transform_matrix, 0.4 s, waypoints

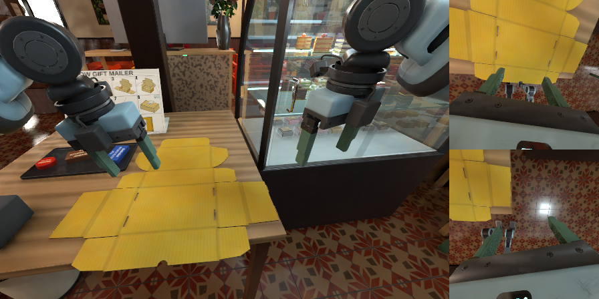R 505 -225 214, 5 -3 -100, 30 -95 5, 96. L 529 151 184, 9 -19 -98, -4 -98 19, 79. Base. Camera 243 -7 407, 82 -7 -56, -9 -100 0
right matrix: 0.953 0.300 0.046 0.505 0.301 -0.953 -0.033 -0.225 0.034 0.045 -0.998 0.214; gripper: 0.096
left matrix: 0.996 -0.036 0.085 0.529 -0.020 -0.981 -0.192 0.151 0.091 0.189 -0.978 0.184; gripper: 0.079
base: 0.000 0.000 0.000

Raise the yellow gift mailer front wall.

right matrix: 0.690 0.712 0.131 0.470 0.722 -0.690 -0.053 -0.162 0.053 0.131 -0.990 0.154; gripper: 0.082
left matrix: 0.967 -0.138 0.216 0.616 -0.014 -0.870 -0.493 0.113 0.256 0.474 -0.843 0.114; gripper: 0.010
